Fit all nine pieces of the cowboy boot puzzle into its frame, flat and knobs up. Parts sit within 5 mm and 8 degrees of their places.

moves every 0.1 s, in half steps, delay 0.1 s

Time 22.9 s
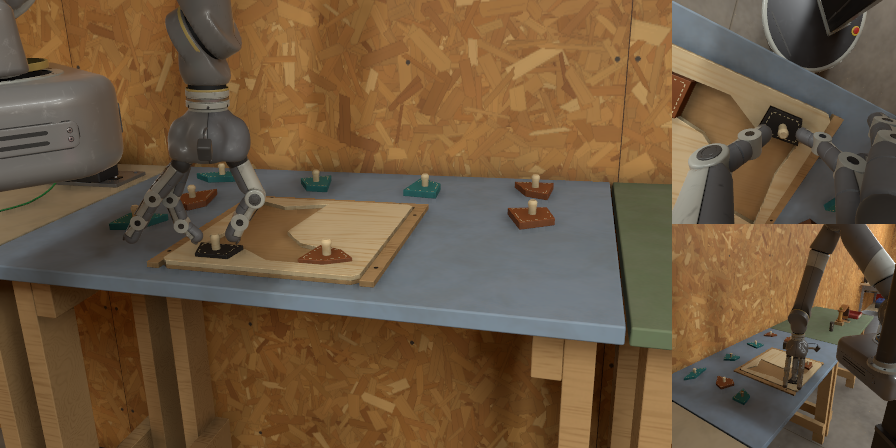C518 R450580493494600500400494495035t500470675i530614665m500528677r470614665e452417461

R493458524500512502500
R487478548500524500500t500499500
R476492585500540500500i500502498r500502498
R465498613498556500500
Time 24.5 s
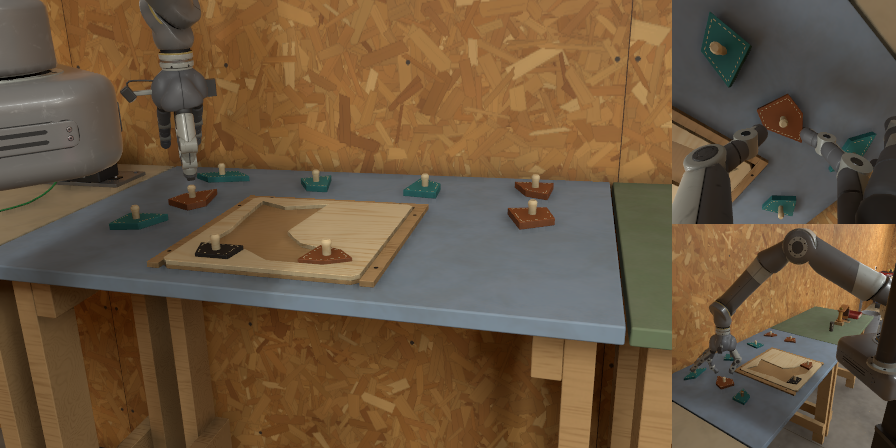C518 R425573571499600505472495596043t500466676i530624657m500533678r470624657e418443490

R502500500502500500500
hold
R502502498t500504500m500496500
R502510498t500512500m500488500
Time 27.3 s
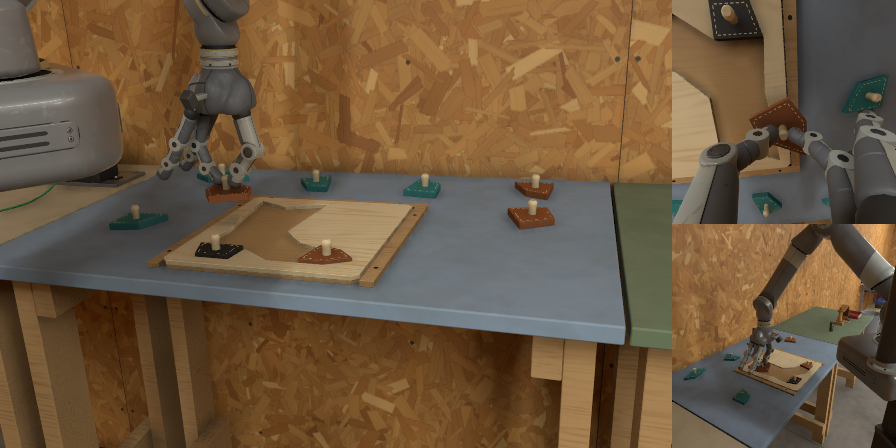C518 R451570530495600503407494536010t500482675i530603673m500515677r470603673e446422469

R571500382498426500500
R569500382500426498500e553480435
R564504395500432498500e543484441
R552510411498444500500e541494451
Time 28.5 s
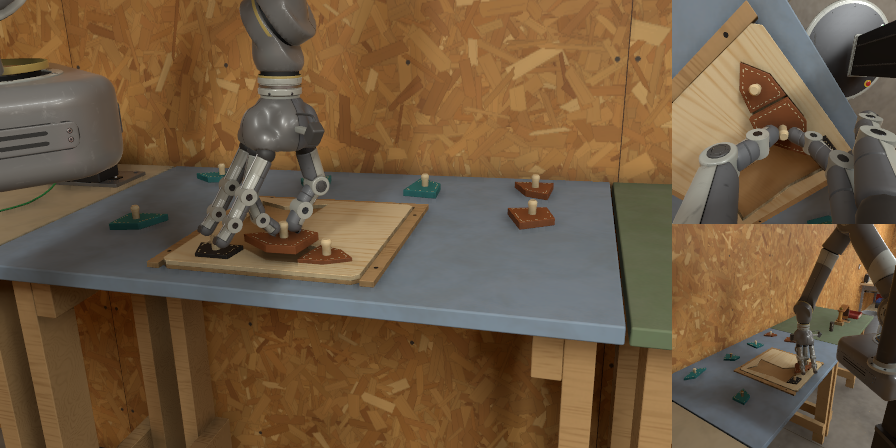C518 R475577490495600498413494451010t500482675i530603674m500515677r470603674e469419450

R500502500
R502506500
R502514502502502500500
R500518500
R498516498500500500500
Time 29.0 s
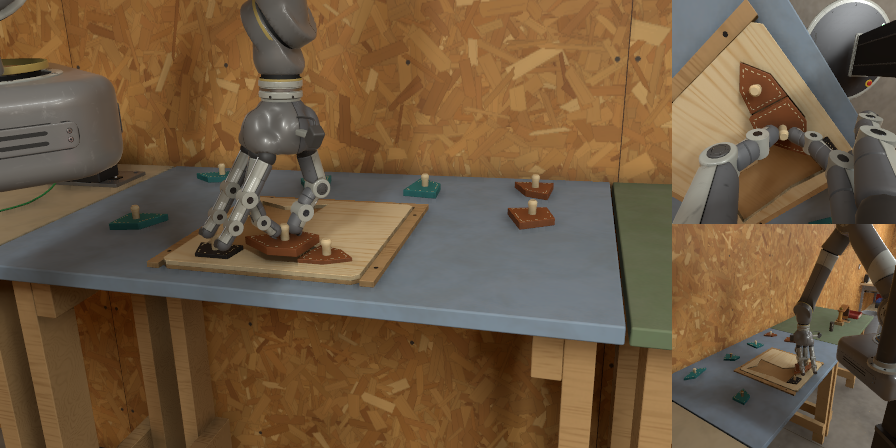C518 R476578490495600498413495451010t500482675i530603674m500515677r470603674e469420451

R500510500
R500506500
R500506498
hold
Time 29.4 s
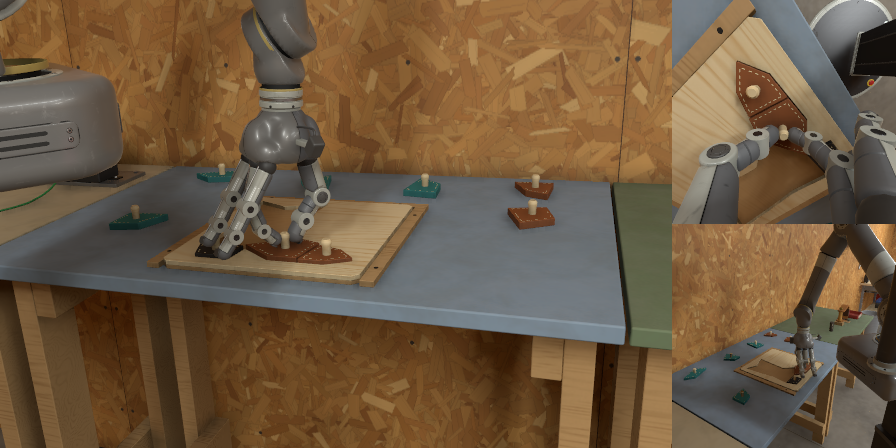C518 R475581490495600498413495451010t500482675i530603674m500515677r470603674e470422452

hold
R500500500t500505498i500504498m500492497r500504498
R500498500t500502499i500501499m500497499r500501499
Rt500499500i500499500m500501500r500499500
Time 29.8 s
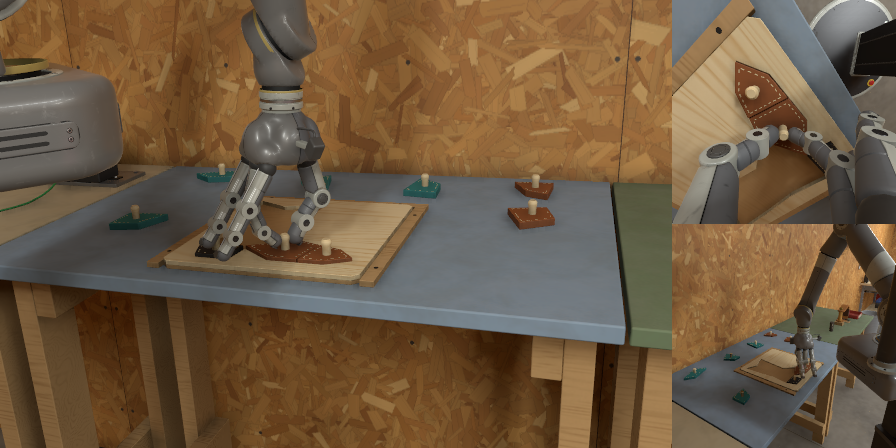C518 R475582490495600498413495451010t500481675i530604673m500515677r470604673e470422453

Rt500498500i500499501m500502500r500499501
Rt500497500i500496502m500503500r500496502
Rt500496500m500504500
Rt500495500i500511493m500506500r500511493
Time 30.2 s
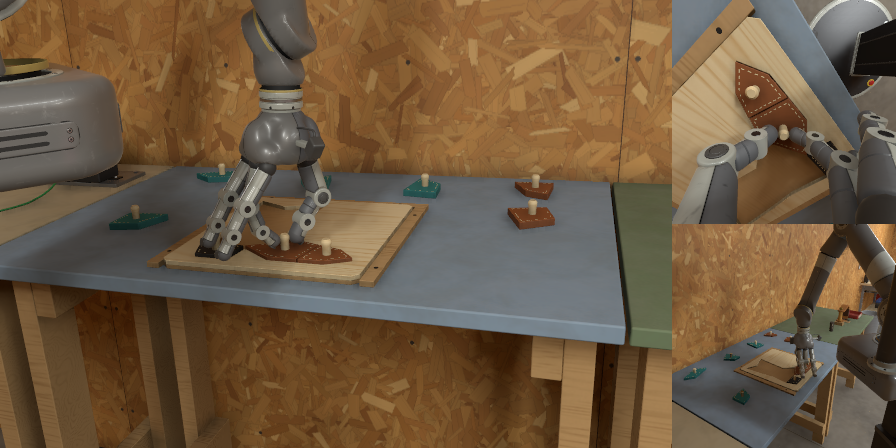C518 R475582490495600498413495451015t500479676i530601674m500517678r470601674e470422453

Ri500516490r500516490
R500498500t500496500i500518487m500505500r500518487
R500490500t500490500i500512491m500510500r500512491
R500480500i500509492r500509492
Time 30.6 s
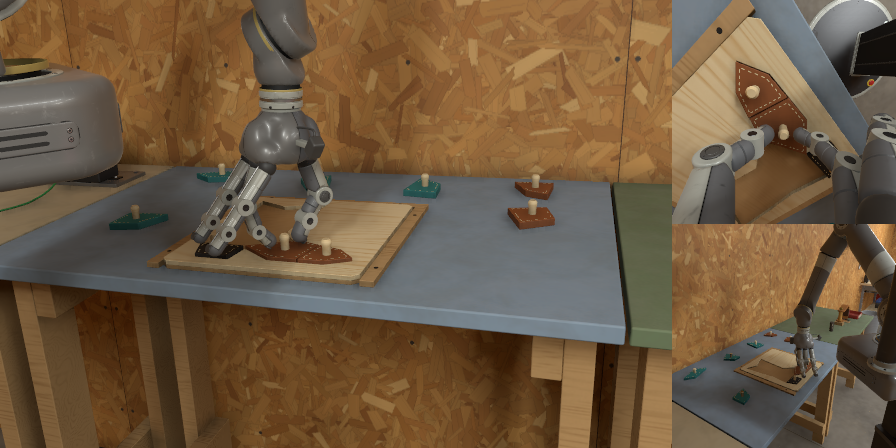C518 R475581490495600498413495451026t500474676i530616665m500524678r470616665e470422452

R500462500i500507494r500507494
R506448502i500504496r500504496
R520460512500504500500i500502498r500502498
R541480527500510500500
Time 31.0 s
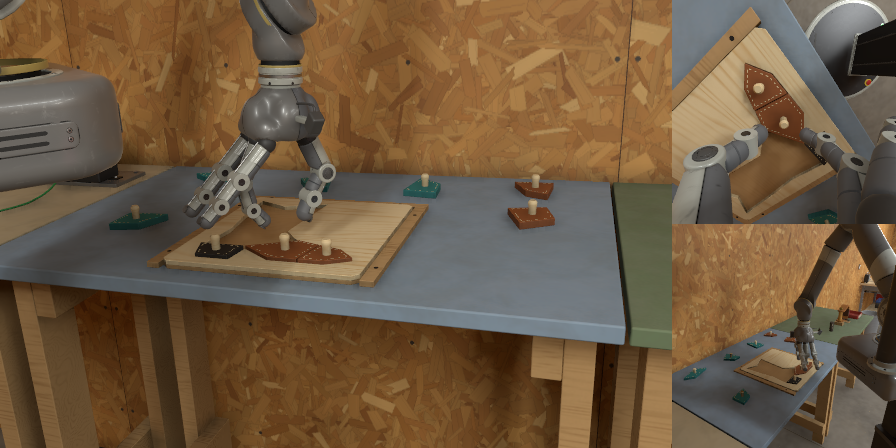C518 R476573490495600499413495452042t500466676i530623658m500531678r470623658e468417447

R569494548498518502500i500504496r500504496
R589498562498522502500e534536519
R600500568500524500500
R604500570500526498500
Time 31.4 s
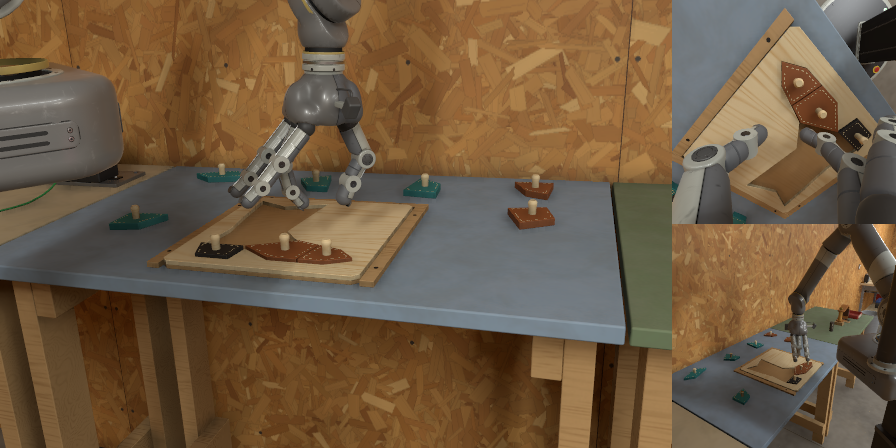C518 R493571502494600498407494464043t500466676i530621660m500532678r470621660e473421448

R606500570500526500500
R606500570502526500500
R606502570502526498500
R604500572500524498500
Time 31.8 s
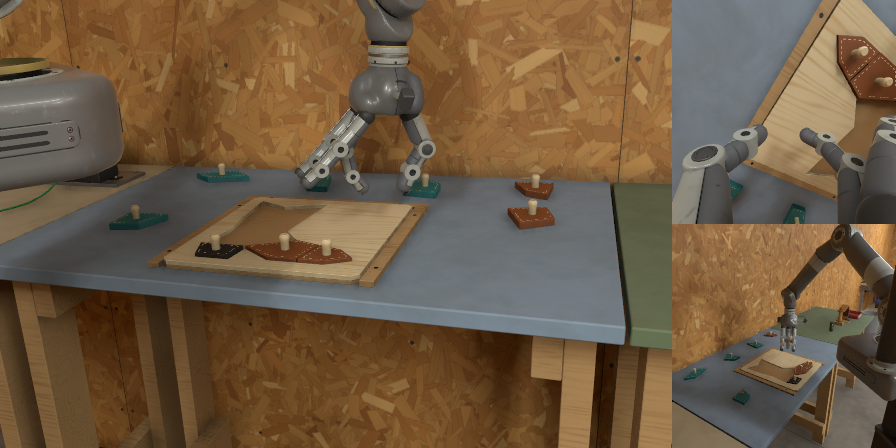C518 R516571517493600499402493484043t500466676i530622660m500532678r470622660e482434454

R596500566500522498500
R589500560502522498500
R579500552502520498500
R567502547502516498500
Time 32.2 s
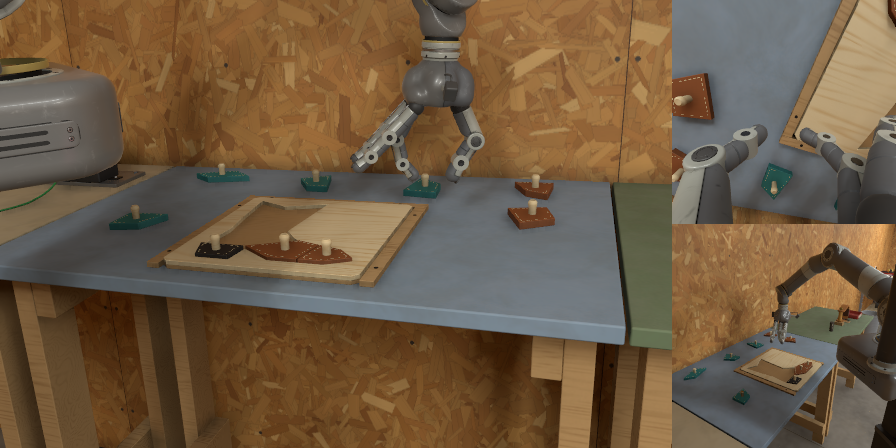C518 R536571531493600500400493502043t500466676i530622660m500532678r470622660e488452462

R559504541502514498500
R543504529500510498500
R526504517
R512502510502502496500
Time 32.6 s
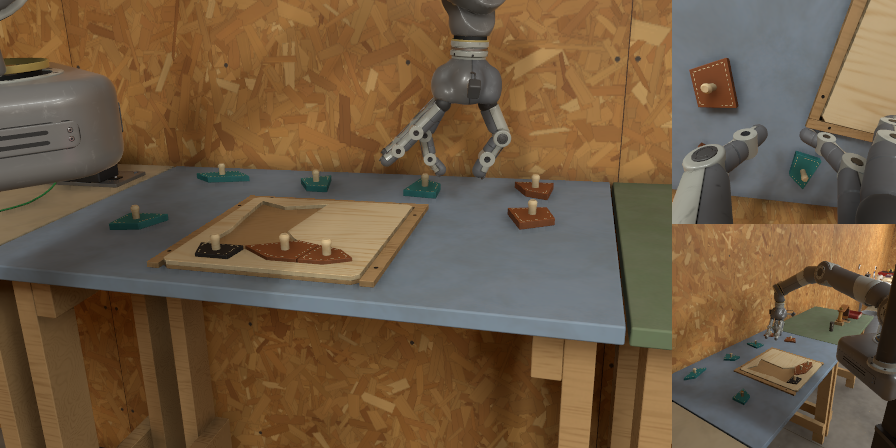C518 R547572538493600500401493510043t500466676i530622660m500532678r470622660e490470468

hold
hold
R500500500500500500500
hold
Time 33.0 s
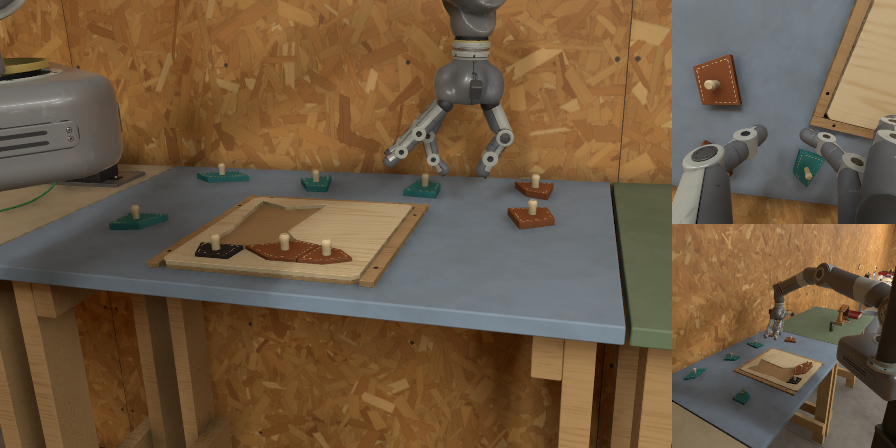C518 R548572539494600501401494511043t500466676i530622660m500532678r470622660e490472469

hold
B501500500
B506500500
B519500500
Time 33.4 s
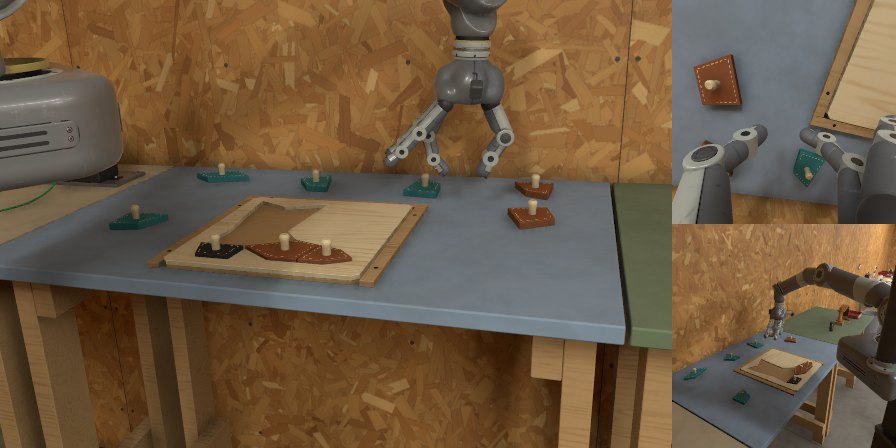C518 R549572539494600501401494512043t500466676i530622660m500532678r470622660e490472469

B534500504
R506504502 B546501512
B553502513
B557502510
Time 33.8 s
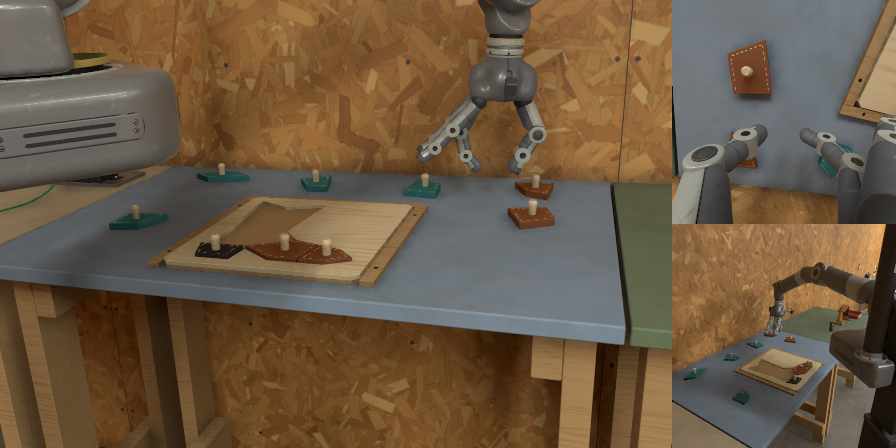C518 R565572546494600501401494513043t500466676i530622660m500532678r470622660e503472474

B555502507
B549502506
B538502505
B525502503
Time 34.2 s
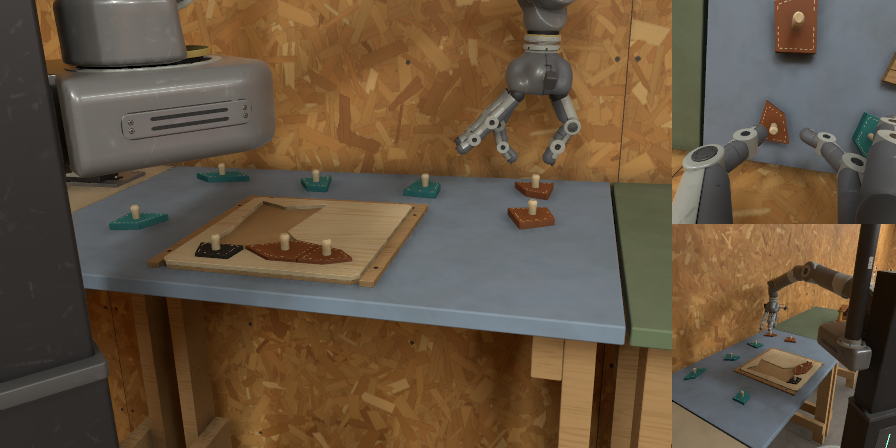C518 R583572559494600501401494512043t500466676i530622660m500532678r470622660e522472488

hold
hold
hold
hold
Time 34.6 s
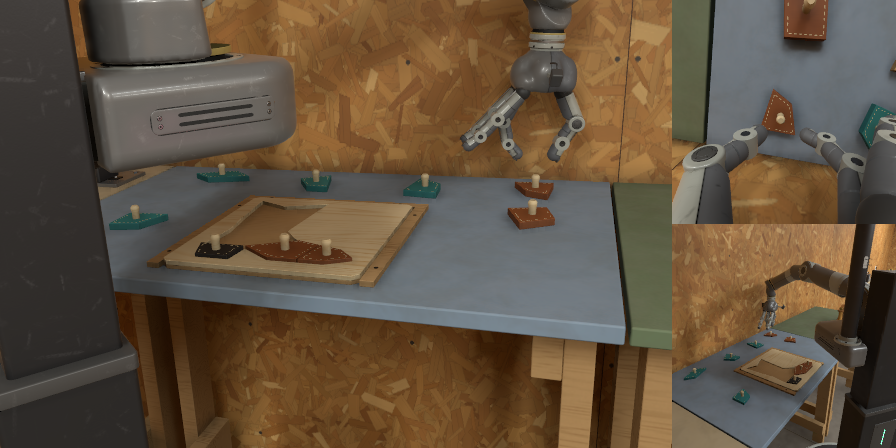C518 R585572563494600501401494511043t500466676i530622660m500532678r470622660e527473492

hold
hold
hold
hold
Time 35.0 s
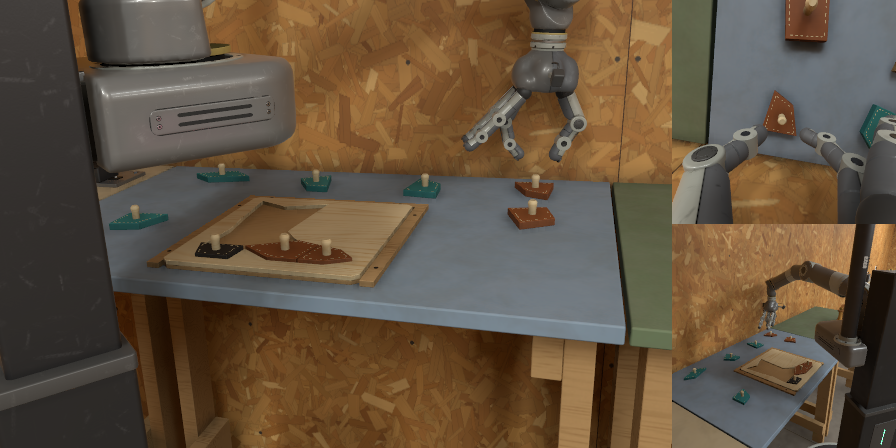C518 R586572562494600501401494511043t500466676i530622660m500532678r470622660e527472492

hold
R500512500t500508500i500503497m500493500r500503497 B500500500
R498526498t500512500m500489500
R498538500t500511500m500489500
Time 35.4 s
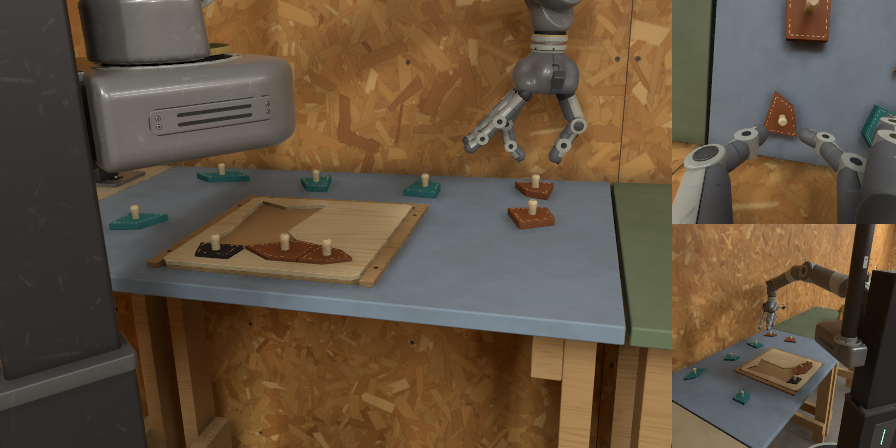C518 R586574562494600501401494511036t500469676i530621660m500528678r470621660e527473492

R500538500t500511500m500489500
R500534500t500502499i500503497m500497499r500503497
R502526500t500502500i500504496m500498500r500504496
R500518500t500501500m500499500
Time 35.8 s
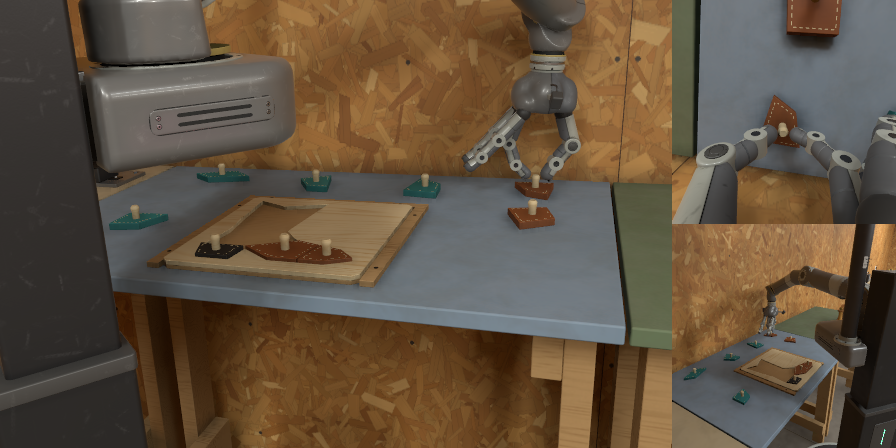C518 R586582562494600501401494511016t500479675i530620661m500518677r470620661e527478492

Rt500504499i500503497m500494499r500503497
R500500500t500501500i500505496m500501500r500505496
Rt500502499i500504496m500497499r500504496
Rt500505499i500501499m500493498r500501499
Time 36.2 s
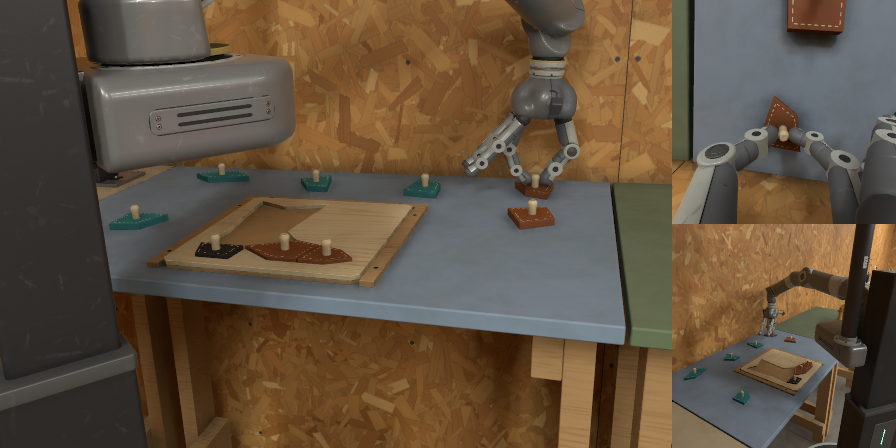C518 R585584562494600501401494511013t500480675i530620661m500517677r470620661e527480493

Rt500507498i500495504m500489496r500495504
Ri500493505m500491497r500493505
R500490500i500494505m500491497r500494505
R494478498500504500500t500506498i500496503r500496503
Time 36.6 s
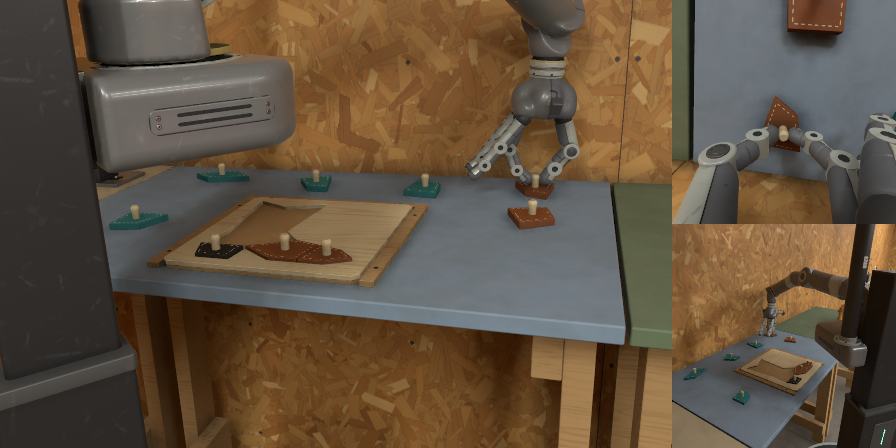C518 R585583562494600501401494511010t500481675i530611668m500515677r470611668e527480493

R478460490500516500500
R460446483500526500500i500499501r500498501
R445450475500536500500
R431470470500546502500
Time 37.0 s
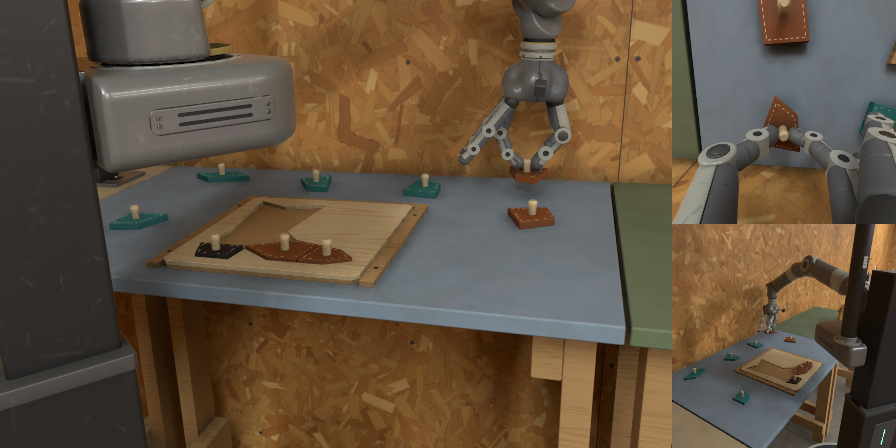C518 R579574560495600502404494526010t500482675i530609670m500515677r470608670e526466490

R423482468500552502500i500499500r500497502
R413488464498558502500r500496503
R399494458498568502500i500498501r500496502
R391498454498574502500i500494503r500500499e428418504
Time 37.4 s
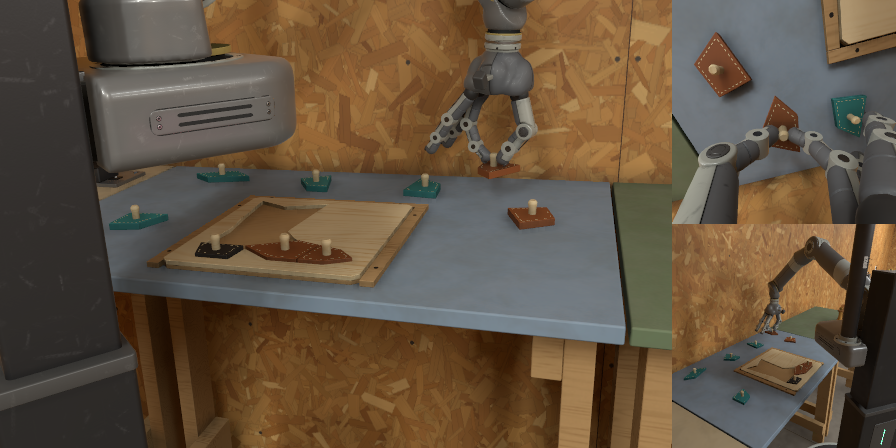C518 R561571552496600504423494564010t500482675i530607670m500515677r470606672e519444486

R383500453498578502500r500503498e416424508
R377500451498582500500i500494503e412432506
R373500447498586500500i500494503e408438504
R373500445498586502500e402446506
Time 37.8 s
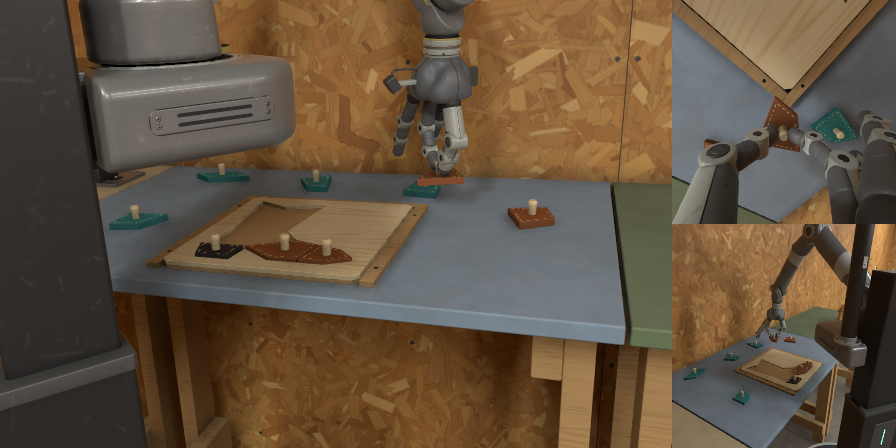C518 R535570542499600506474494596010t500482675i530601674m500515677r470605673e501427486

R371502445498586502500
R371500449498586502500i500497501
R379500451498582502500
R387500453498578502500
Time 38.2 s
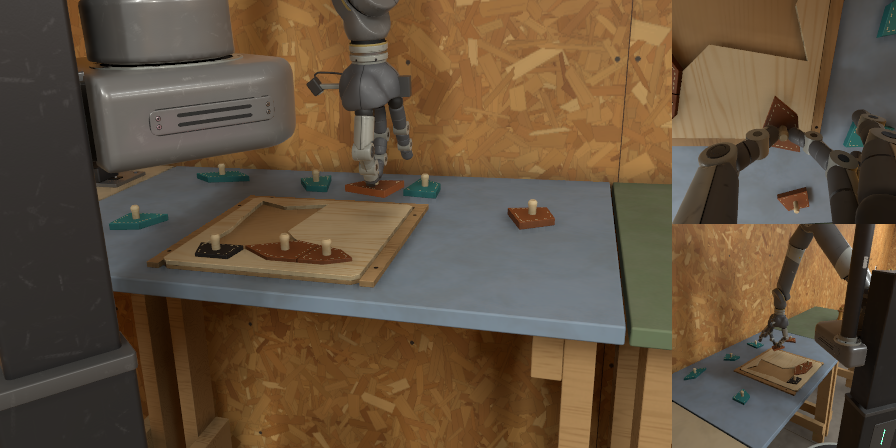C518 R507570530502600506540494592010t500482675i530596676m500515677r470606672e479416487

R395500456498574500500
R397500460498570500500
R401500462500566500500
R405502462500564500500
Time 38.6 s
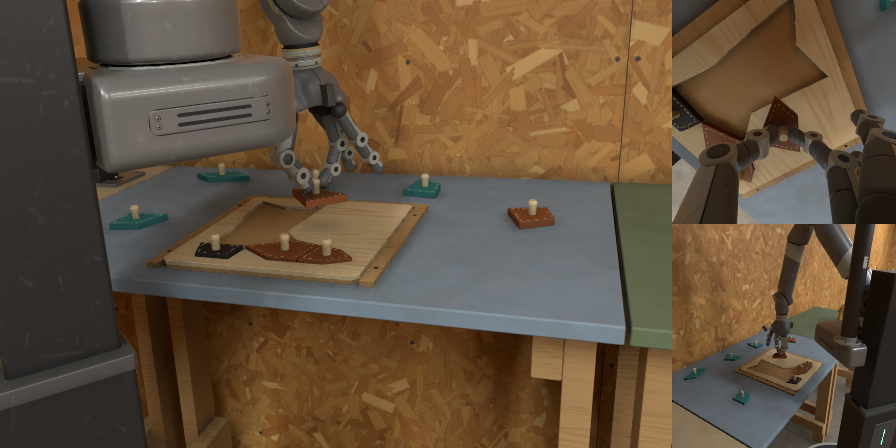C518 R484570520505600504582494556010t500482675i530595676m500515677r470606672e458411486

R407500462498562502500
R409502464498562502500
R407506464500562500500e409504478
R421514468500552500500e426510486
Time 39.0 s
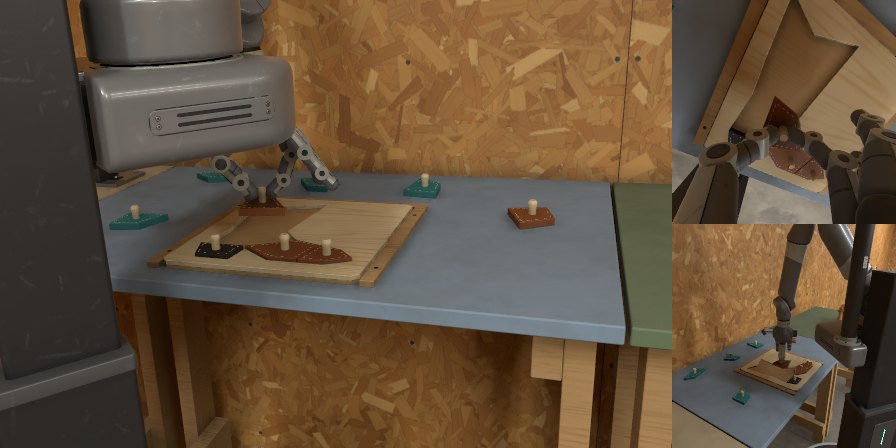C518 R463571512506600501599494510010t500482675i530595676m500515677r470606672e439410482

R450528479500532502500e464518509
R480532492500514502500e495520526
R496524498e511514524
R498512500e512506516
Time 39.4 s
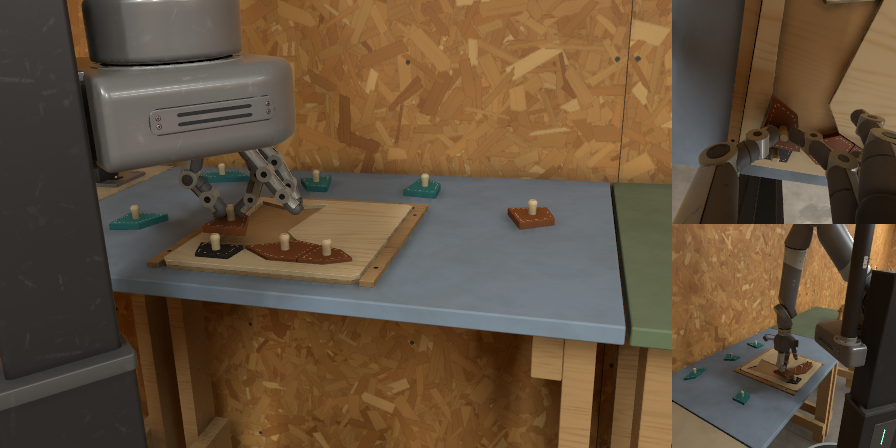C518 R454576508506600500599494489010t500482675i530595676m500515677r470606672e429413482

R498504500500500500500e508502506
Re504500502
hold
hold
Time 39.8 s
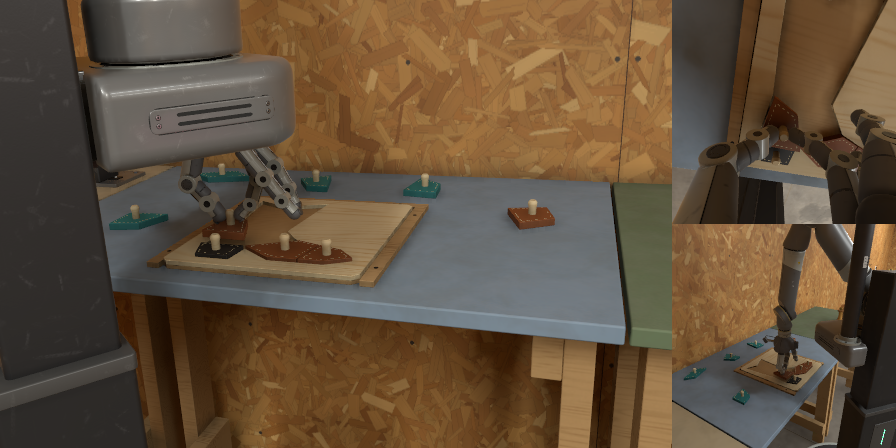C518 R454578508506600500599494489010t500482675i530595676m500515677r470606672e430414484

R502502500500498500500
R502506500
R500512500
R498518500
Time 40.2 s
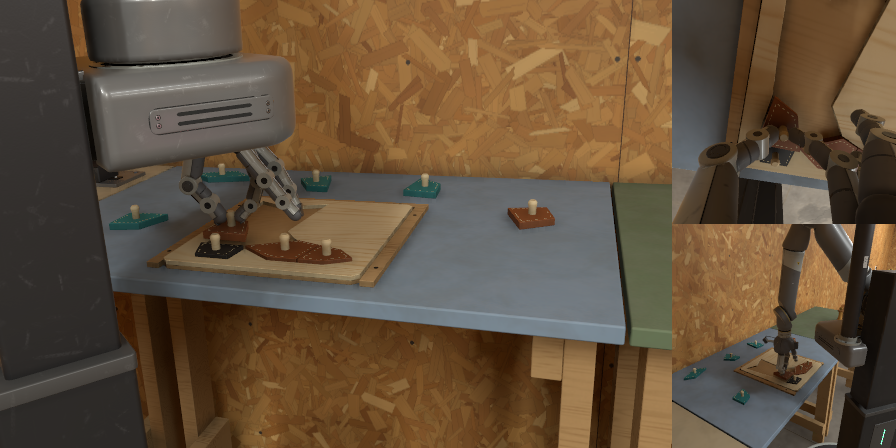C518 R454578508506600500599494489010t500482675i530595676m500515677r470606672e431415485

R498516500
R498510498
R500506498
R498506498
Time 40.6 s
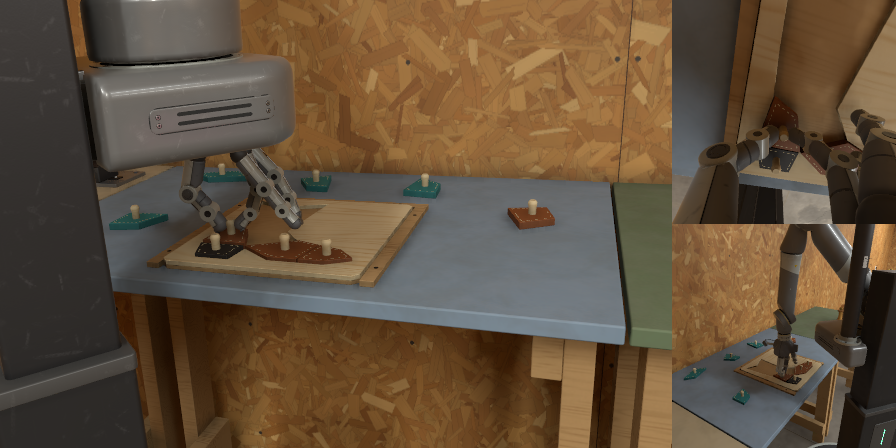C518 R453582508506600500599494490010t500482675i530595676m500515677r470606672e433417489

hold
hold
hold
Rt500505499m500493498r500502499
R500498500t500502499m500498499r500501500
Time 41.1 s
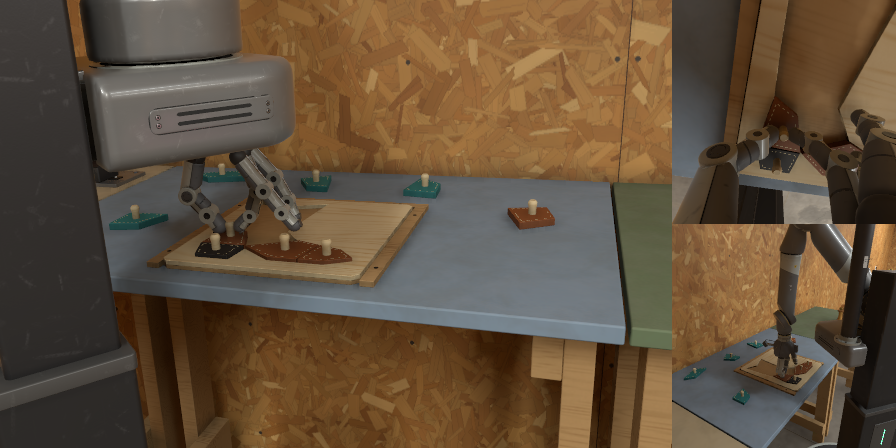C518 R453582508506600500599494490010t500482675i530595676m500515677r470606672e434417489

Rt500499500m500501500
Rt500498500m500502500r500499501
Rt500496500m500503500
Rt500496500m500504500
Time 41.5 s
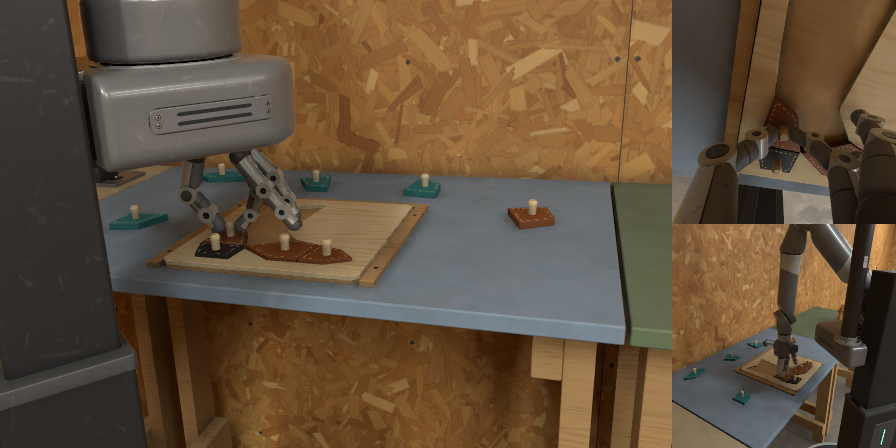C518 R453582508506600500599494490014t500480675i530595676m500517677r470606672e434417489

Ri500505497m500504500r500504497
Rt500497500i500516491m500504500r500511492
R502498498t500496500i500520488m500505500r500511492
R500490498t500489500i500519488m500511500r500512491
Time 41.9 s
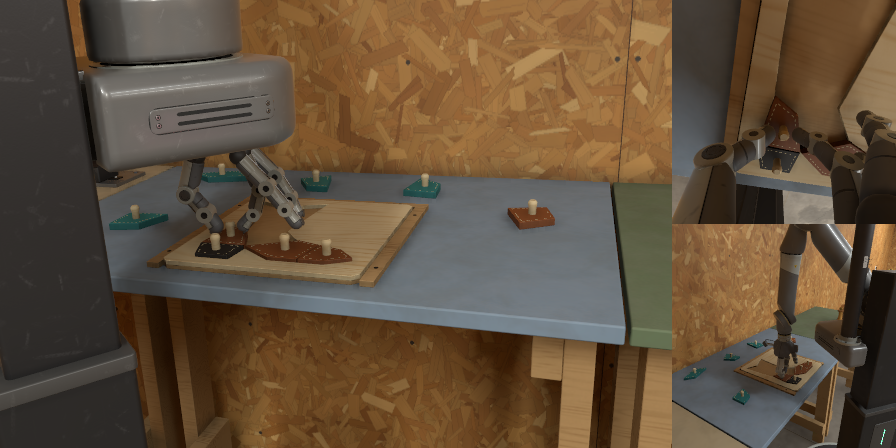C518 R453582508506600500599494490022t500476675i530605671m500522677r470612667e434417489

R498478500i500514490r500510492
R494460504i500509493r500507494
R484450512i500506495r500504496
R461462529
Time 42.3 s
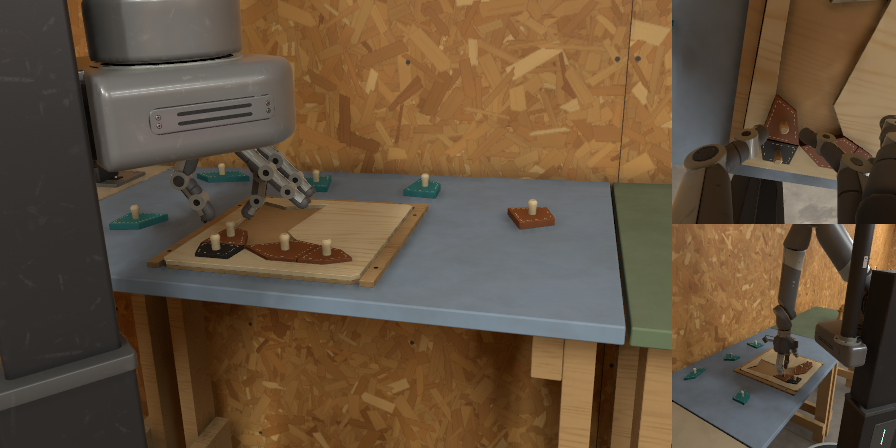C518 R453577508506600500599494490041t500467675i530621660m500531678r470622659e429414484

R439480547r500503497
R419492562r500503497e454516489
R408498568e476516503
R406500570e482518512
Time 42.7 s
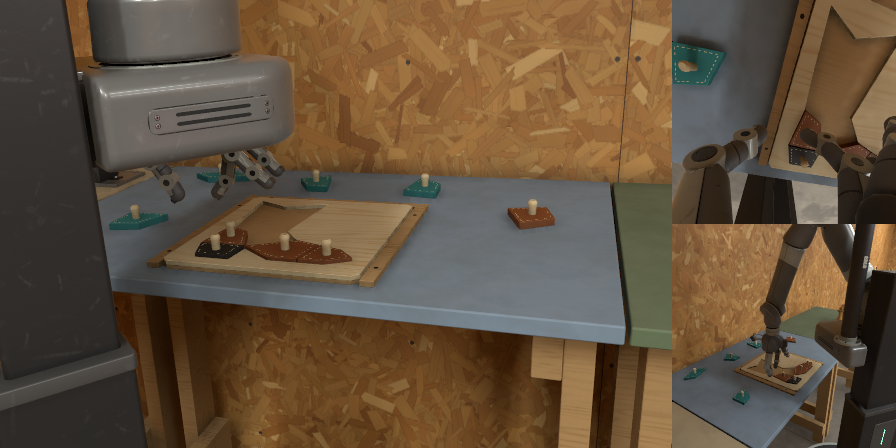C518 R440571518506600500599494489043t500466675i530624657m500532678r470621661e418414476

R404500572r500503497e486522520
R406500570e484524522
R413502564500502502500r500503497e484528522
R431506550r500503497e484528520
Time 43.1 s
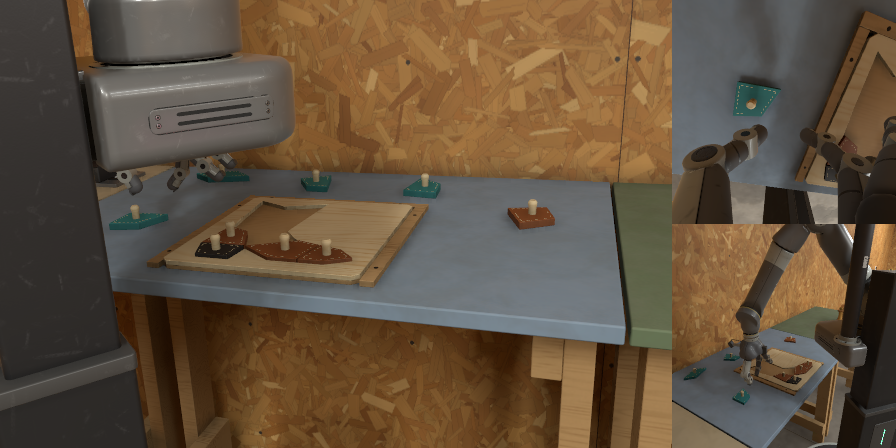C518 R416571535507600499599493489043t500466675i530624657m500532678r470619662e413419480

R455510535r500503497e484524516
R476510519r500503497e490514510
R492508506e498508506
R500504500e502502502
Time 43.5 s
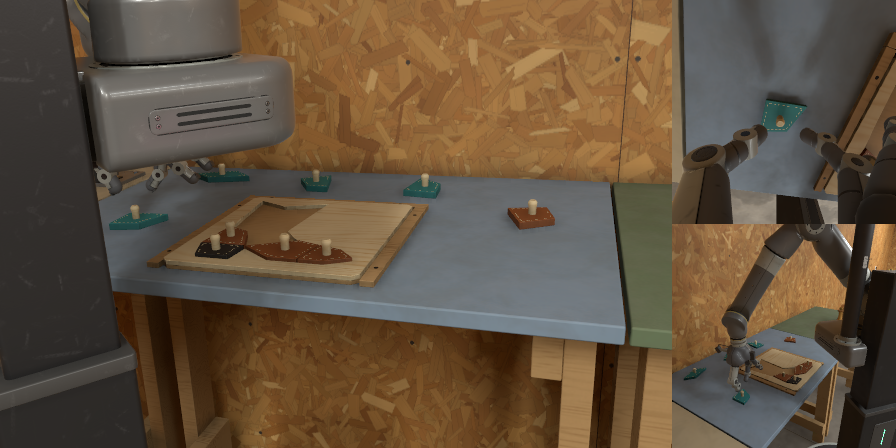C518 R408573542506600499599494489043t500466675i530624657m500532678r470616664e409425483

Re502498500
hold
Rr500506495
R500502500t500503500m500497500r500509492
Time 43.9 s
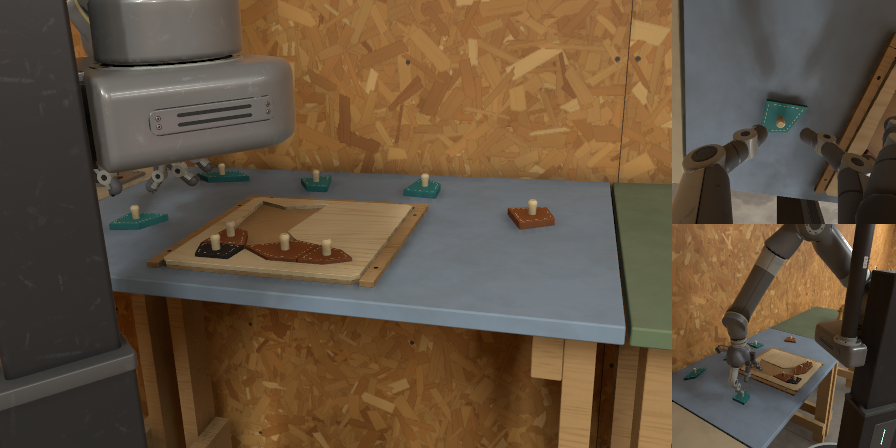C518 R408574541506600499599494489043t500466675i530624657m500532678r470616665e409425484

R500510500t500511500m500489500
R498520500500500498500
R498530500t500511500m500489500
R498534498t500501500m500499500
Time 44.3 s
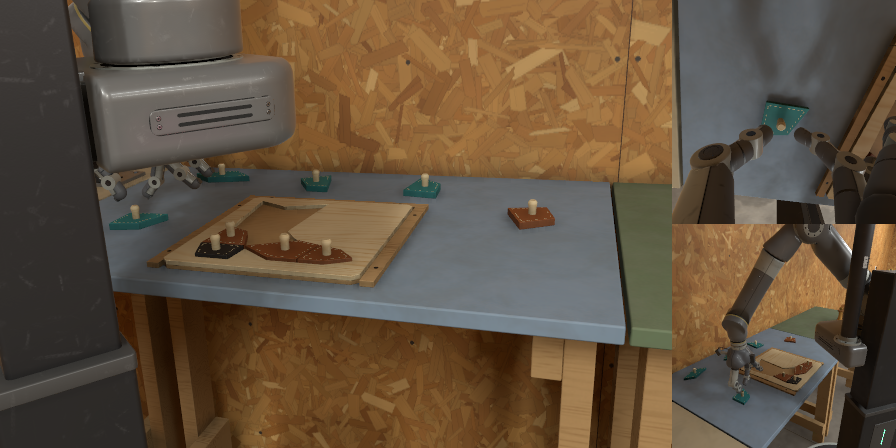C518 R407577542507600499599493489025t500474675i530624657m500523678r470620661e408426485

R500530498t500503499i500498502m500495498r500503497
R502524498t500502500i500501500m500498500r500505495
R502514500t500504501m500497501r500505495
R500506500t500503501
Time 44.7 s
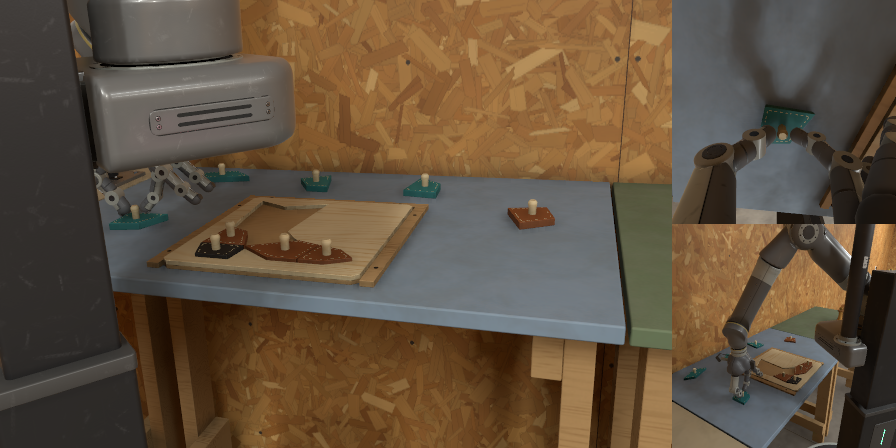C518 R407583541507600499599493489017t500478675i530625657m500518677r470619662e407431488

Rt500504500m500497500
Rt500502499m500496499r500505495
Rt500505498i500498502m500492497r500503498
Rt500507497i500493505m500488495r500498502
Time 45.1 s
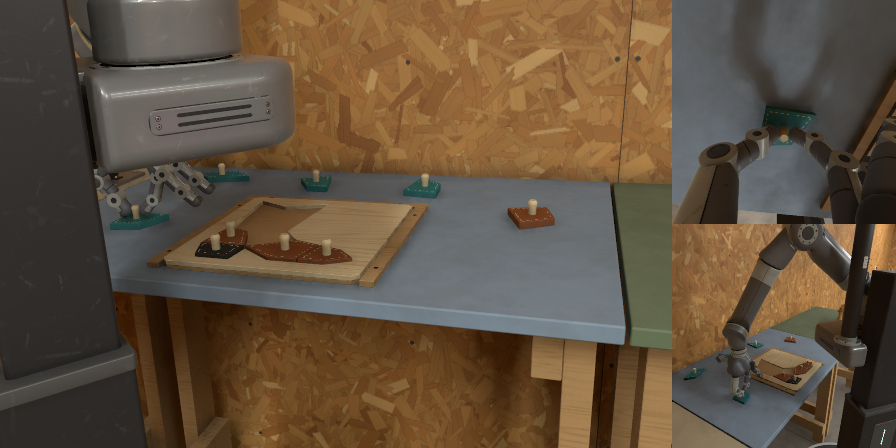C518 R407584541507600499599493489012t500481676i530624658m500516678r470619662e407431488

Ri500490508m500489496r500494504
R502490500t500507498r500491507
R506478500i500492506r500492506
R524456497500498500500i500492505r500492505
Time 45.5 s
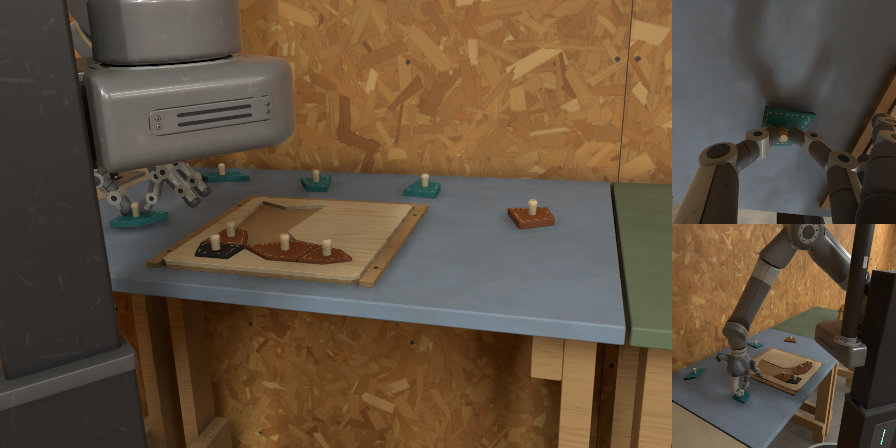C518 R407582542506600499599494489010t500481675i530614666m500515677r470613666e407431488

R548442497500494500500i500492505r500496503
R580448498500492500500i500492505r500497502
R604468500498490500500i500492505r500496502
R616486499498488500500r500499500
